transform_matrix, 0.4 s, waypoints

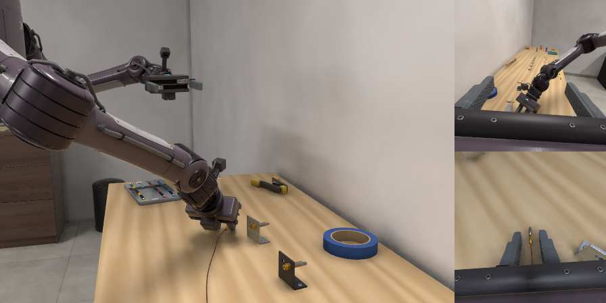R 571 -81 15, 42 63 -66, 83 -55 0, 26. L 493 115 335, 17 -98 -7, -99 -17 -2, 110. Camera 355 -1005 373, 23 95 -19, 97 -24 -1
right matrix: 0.363 0.833 0.417 0.571 0.545 -0.553 0.630 -0.081 0.756 -0.001 -0.655 0.015; gripper: 0.026
left matrix: -0.009 -0.986 0.167 0.493 -0.073 -0.166 -0.983 0.115 0.997 -0.021 -0.070 0.335; gripper: 0.110

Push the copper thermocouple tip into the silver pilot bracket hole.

right matrix: 0.364 0.833 0.416 0.571 0.546 -0.553 0.629 -0.081 0.754 -0.002 -0.656 0.015; gripper: 0.002
left matrix: -0.009 -0.986 0.167 0.493 -0.073 -0.166 -0.983 0.115 0.997 -0.021 -0.071 0.335
